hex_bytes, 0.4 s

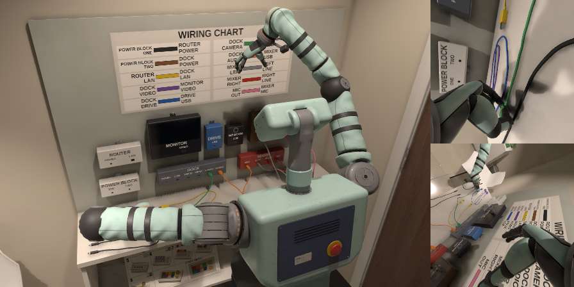R 138 316 1160, 12 85 52, -98 19 -7, 81, tips 13 -10 103, 18 89 104, 3 90 105. L -351 917 924, -50 85 -16, 29 0 -96, 0, tips 17 -31 90, 16 -46 91, 6 -38 53. Base. Camera 921, 0 48 88, 100 -1 0

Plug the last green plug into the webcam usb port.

8008008008008008000008008008008008008008008008008067FD815800800800FF17EF88F8487E5786842800800800800800800
